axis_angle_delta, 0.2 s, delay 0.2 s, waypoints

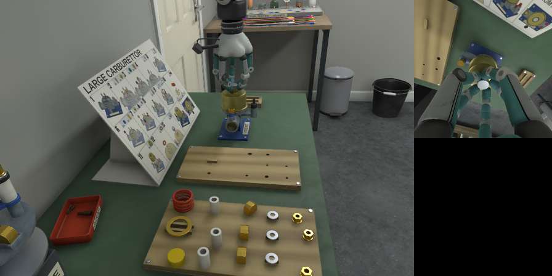R 655 -171 151, 0 0 -100, -22 -98 0, 22, tips 0 -19 146, 15 -13 145, 17 9 146, -4 18 145, -18 1 145. Base. Camera 298 615 492, 44 -74 -51, -88 -47 -7

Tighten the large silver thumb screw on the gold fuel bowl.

position: -0.7 0.2 3.8; rotation: -0.21 -0.21 0.95 0.9; gripper: 4.9; thumb: 0.0 -1.5 -0.1; index: 1.8 0.2 0.1; middle: 0.3 1.7 0.0; ring: -1.5 1.0 0.1; little: -1.5 -1.2 0.1
base: 0.0 0.1 0.0
